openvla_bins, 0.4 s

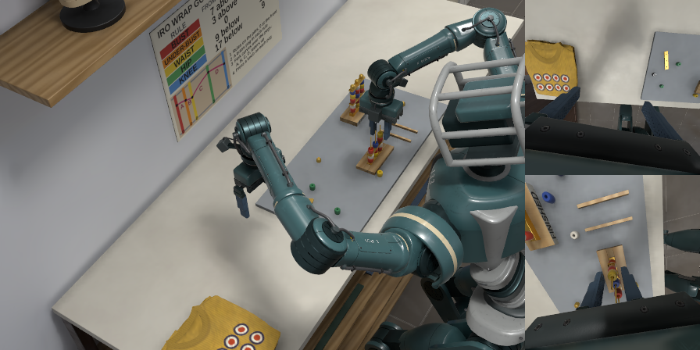R 332 -120 2001, 9 68 72, 82 35 -44, 31. L 1 49 1624, 10 69 72, 68 -58 46, 110. Base. Camera 2289, -10 -69 -72

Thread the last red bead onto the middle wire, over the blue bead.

125 100 108 128 126 125 71 128 128 128 128 128 128 255 128 128 128
